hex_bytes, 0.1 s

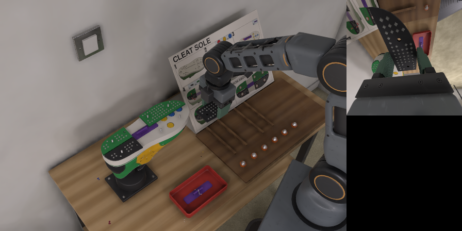R 116 862 755, 0 100 1, 63 0 -78, 55. Camera 1118, -1 77 64, 100 1 0

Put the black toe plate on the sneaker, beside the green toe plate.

6BA75A7F3800800800800
